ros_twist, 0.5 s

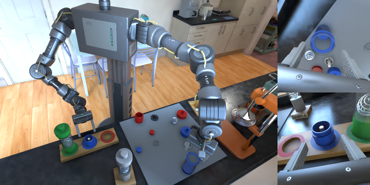R 516 88 55, 66 67 -34, 72 -70 0, 74. L 490 665 163, 0 0 -100, -32 -95 0, 76. Base. Camera 945 514 835, -73 -22 -65, -34 94 5

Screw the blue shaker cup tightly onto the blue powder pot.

right_twist: {linear: {x: 0.064, y: 0.066, z: -0.025}, angular: {x: 0.00, y: 0.00, z: 0.01}}
right_gripper: {position: 0.074}
left_twist: {linear: {x: 0.003, y: 0.004, z: -0.057}, angular: {x: 0.00, y: 0.00, z: 0.00}}
left_gripper: {position: 0.076}
cmd_vel: {linear: {x: 0.000, y: 0.000}, angular: {z: 0.000}}
